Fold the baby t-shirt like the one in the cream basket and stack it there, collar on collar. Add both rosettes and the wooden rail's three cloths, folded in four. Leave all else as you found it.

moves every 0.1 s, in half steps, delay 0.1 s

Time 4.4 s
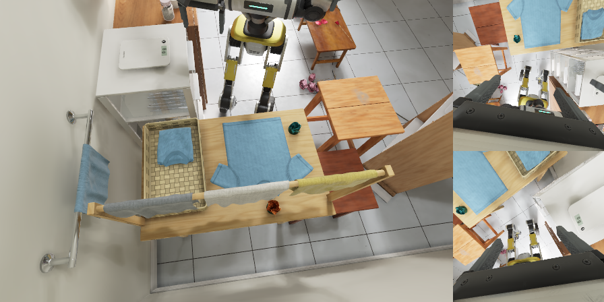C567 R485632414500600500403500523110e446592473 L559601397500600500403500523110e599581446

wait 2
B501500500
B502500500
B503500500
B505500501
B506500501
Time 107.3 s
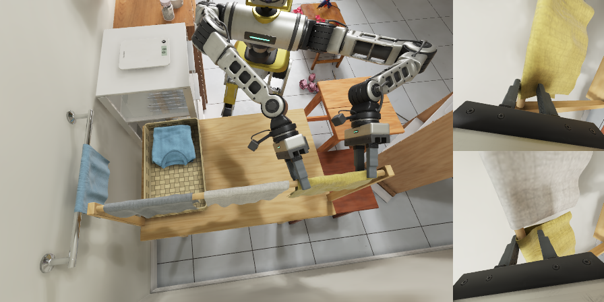C567 R552640282532533411496594534037e491618388 L593640289498533406495594533034e651633384

R501502504 L501508492
R501502504502500500497 L499502492500500500497
R502500502502500500508 L499500494
R502498500 L501498496500500500497
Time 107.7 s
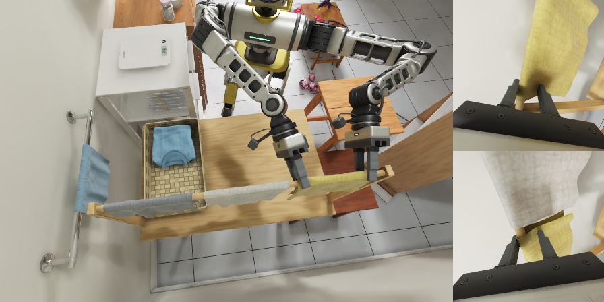C567 R552640283532533411496594534037e491617389 L594640287498534406496594534035e650633383

R502498500500500500508 L501496496
R500496498 L500496498502500500497
R500494498500500500497 L500494498
R500494498 L500494498500500500497
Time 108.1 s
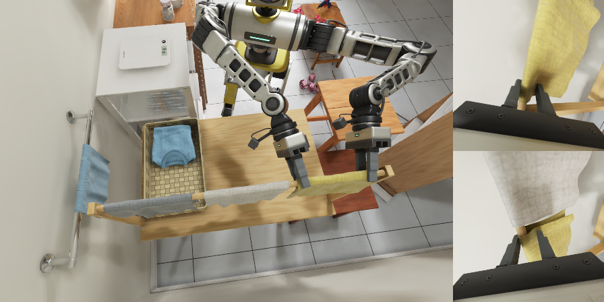C567 R552639283532533411496594534033e491617389 L594640286498534406496594534030e650632383

R500496498500500500497 L500494498
R500496498 L500494498500500500497
R500496498500500500497
R500498500 L500498500500500500497
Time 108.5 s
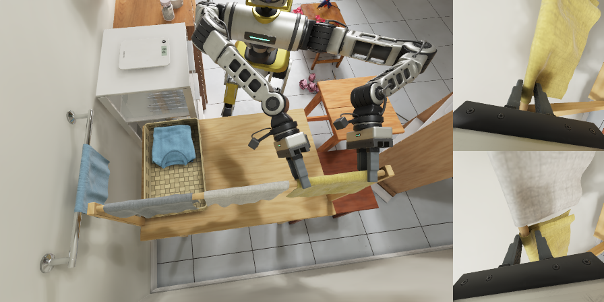C567 R552638282532533411496594534027e491618388 L594639286498534406496594534024e650632383

R500500500500500500497
L500500500500500500497
R500500500500500500497
L500500500498500500497
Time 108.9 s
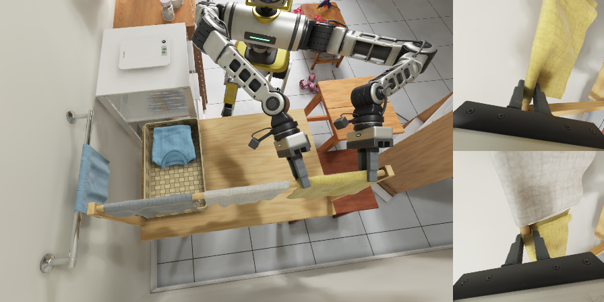C567 R552638282532533411496594534021e491618388 L594639286498534406496594535019e650632383

R500502500500500500497
L500500500500500500500
hold
hold
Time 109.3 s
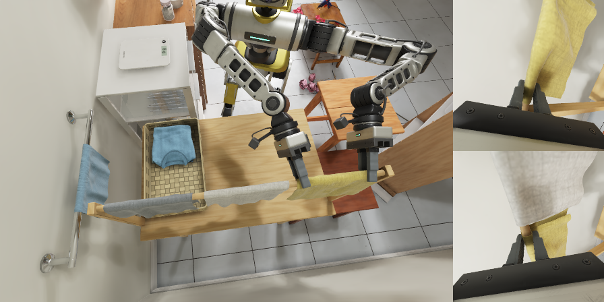C567 R552638282532533411496594534019e491618388 L594639286498534406496594534018e650632383

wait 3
R500502502 L499498504
R499500506 L499498506
R499500508 L499496508
R499500508 L498496512
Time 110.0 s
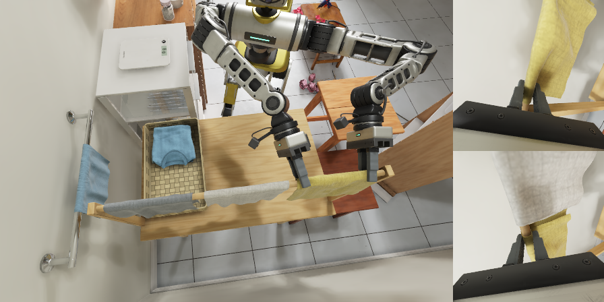C567 R552638282532533411496594534018e491617389 L594638286498534406496594534018e650632383

R498498510 L498494514
R498498512 L498494514
R498498512 L498496514
R498498510 L498496514
